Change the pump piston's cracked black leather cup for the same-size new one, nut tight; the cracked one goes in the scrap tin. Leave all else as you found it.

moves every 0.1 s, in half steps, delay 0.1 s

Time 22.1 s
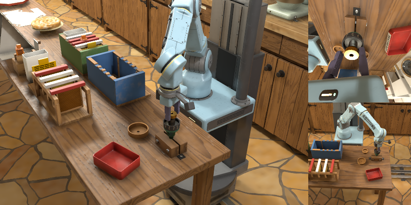C531 R513671506500600500433500426042e529599582

R500498506500536500460
R499500502500512500460
R500500500500502500467
hold
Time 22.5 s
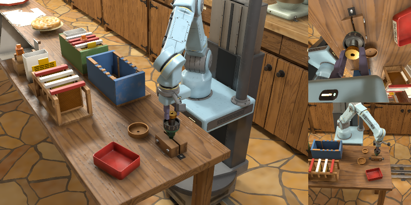C531 R513671507500600500418500443030e531598583

hold
hold
hold
R501500498500480500500
R504500495500456500500
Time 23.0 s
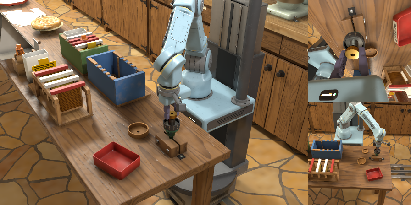C531 R513671507500600500418500443030e531598583

R508500494500426500500
R511500493500400500500
R514500496500390500500e474504503
R515500498500386500500
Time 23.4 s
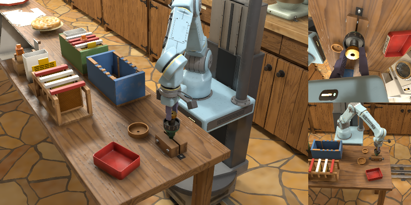C531 R514671506500600500457500410030e529598583

R515500500501386498500
R515500505501386498500
R512500508500388500500
R512500510500388500500
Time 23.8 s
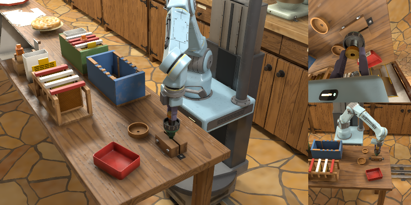C531 R517671505500600500540500408030e524599584

R509500513501388498500
R506500514501390498500
R504500516501392498500
R501500517501394498500
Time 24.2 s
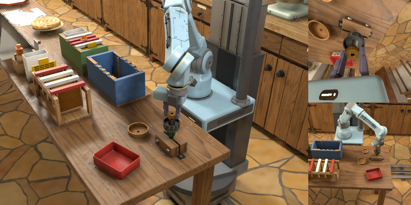C531 R520671508500600500595500468030e520598586

R497500516501394498500e470502516
R495500515501396498500e466504515
R492500514501392498500
R490500514501394498500
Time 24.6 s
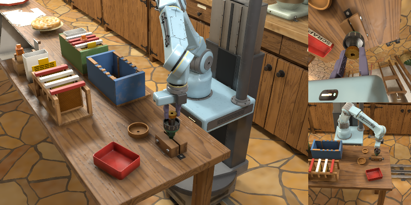C531 R519671511500600500589500545030e515599589

R488500511501398498500
R487500509501398498500
R486500506501398498500
R485500502501398498500
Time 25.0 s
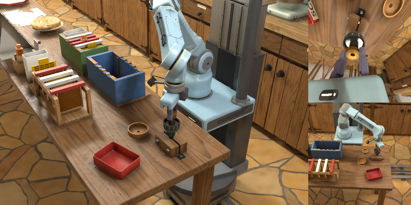C531 R517671512500600500530500595030e509600592

R485500500501396498500e466520501
R486500498501396498500e453532497
R487500494500394500500e431552492
R488500492500396500500e420568487
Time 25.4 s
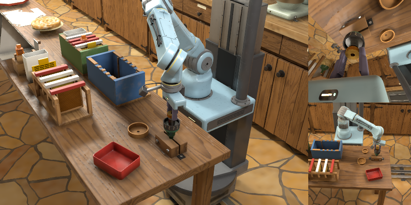C531 R514671512500600500456500590030e502604592

R490500493501414498500e443554487
R493500494501440498512e476526491
R494500498500468500500e492510498
R493502502500492500500
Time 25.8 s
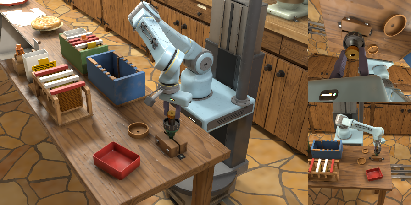C531 R512671511500600500411500546033e491614590

R499502504500518500500
R503500505500540500500
R508500509500568500500e533464510
R511502512500592500500e569436514
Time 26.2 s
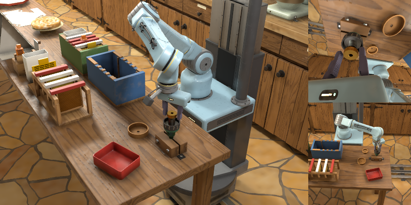C531 R512671512500600500416500554042e491614590

R516498511500602500500e578436511
R515498506500602500500e557458506
R514498502500600500500e535476502
R516500501500600500500
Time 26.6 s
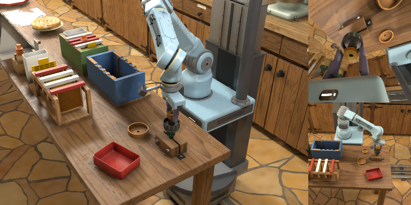C531 R515671514500600500473500596042e504602593

R517500499500602500500
R516500494499600502500
R515500492501602502500
R512500489502606501500
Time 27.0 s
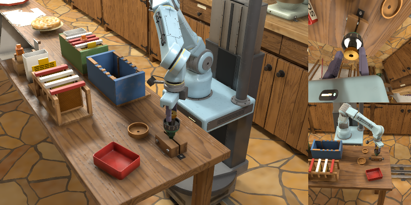C531 R518671513500600500546500589042e511599592

R510500486500608500500
R507500483499608502500e521500485
R505498483499608502500
R499500483500608500500
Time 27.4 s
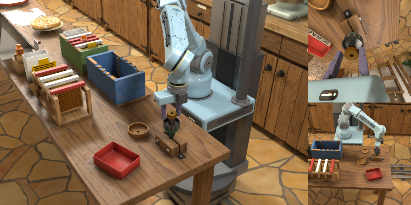C531 R520671510500600500596500529042e517598589

R499500483500610500500
R494502484502614501500
R490500485502612501500
R487500488500612500500
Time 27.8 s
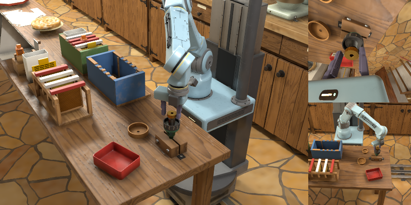C531 R520671507500600500586500449042e522599585

R484500491499612502500
R483500493499612502500
R482500497500612500500e511502493
R481500501500612500500e509500497
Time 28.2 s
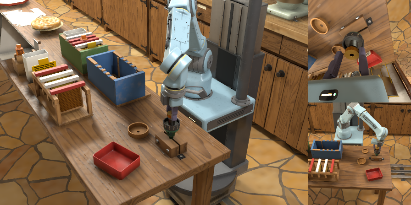C531 R517671505500600500519500402042e526599583

R482500505500614500500e513498498
R487500509500612500500
R490500512500592500500
R497500510500564500460
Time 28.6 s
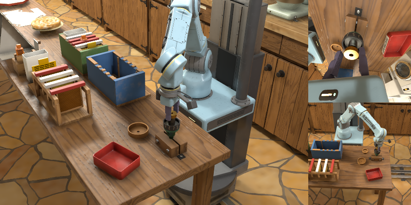C531 R513671505500600500440500420042e529599582

R500500506500534500460
R499500502500512500460
hold
R500500500
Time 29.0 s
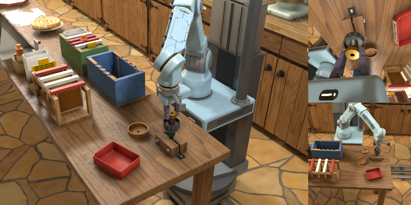C531 R513671507500600500418500443031e531598583

hold
hold
hold
R501500498500480500500
R504500495500456500500
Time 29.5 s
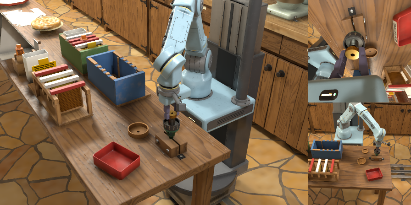C531 R513671507500600500418500442030e531598583

R508500494500426500500
R511500493500400500500
R514500496500390500500
R515500498500386500500
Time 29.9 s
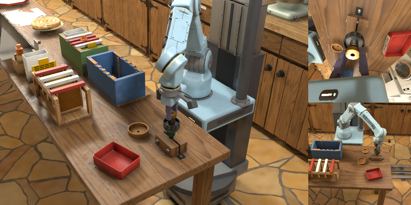C531 R514671506500600500457500410030e529598583

R514500502501388498500
R515500505501388498500
R514500508501386498500e474500511
R512500510501388498500
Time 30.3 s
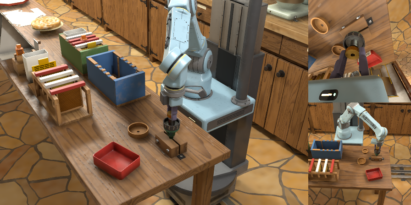C531 R517671505500600500540500408030e525599584

R509500513501390498500
R506500514498392499500
R504500516498392499500
R499500516501394498500
